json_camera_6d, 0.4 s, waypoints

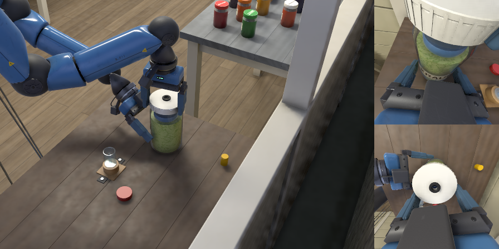R -64 -52 1185, -4 75 66, 96 22 -20, 90. L -84 10 1293, 67 74 2, -57 53 -62, 90. Base. Camera 916, 3 -75 -66
{"right": {"position": [-0.064, -0.052, 1.185], "rotation": [0.291, -0.626, 0.724, 0.956, 0.218, -0.195], "gripper": 0.090}, "left": {"position": [-0.084, 0.010, 1.293], "rotation": [0.472, -0.406, -0.783, -0.575, 0.532, -0.622], "gripper": 0.090}, "base": [0.000, 0.000, 0.000]}

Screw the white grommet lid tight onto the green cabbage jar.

{"right": {"position": [-0.077, -0.059, 1.195], "rotation": [0.884, -0.286, 0.370, 0.466, 0.598, -0.652], "gripper": 0.084}, "left": {"position": [-0.084, 0.010, 1.293], "rotation": [0.472, -0.405, -0.783, -0.577, 0.530, -0.622], "gripper": 0.082}, "base": [0.000, 0.000, 0.000]}
